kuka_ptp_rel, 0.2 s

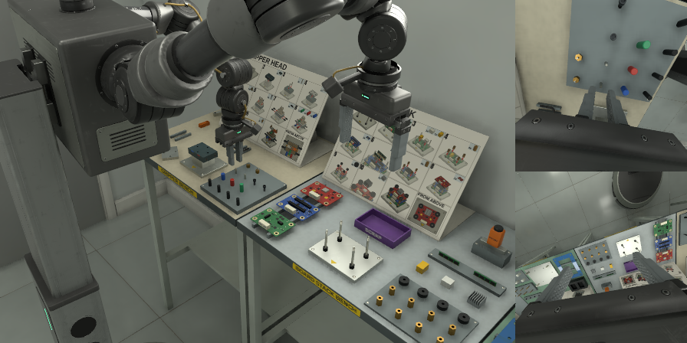R joints -6 125 9 120 -72 31 130, 359 -505 1313, 0 0 -100, 0 100 0, 110. L joints 79 16 -118 90 -59 -10 -100, 483 141 926, 0 0 -100, -99 -11 0, 21. Torso joints 930. Base. Camera -247 -1032 1774, 48 69 -54, 82 -58 -1

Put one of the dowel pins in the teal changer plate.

L: PTP_REL {A1 -0.90, A2 -0.30, A3 -0.29, A4 -1.28, A5 0.68, A6 -0.21, A7 -0.61}
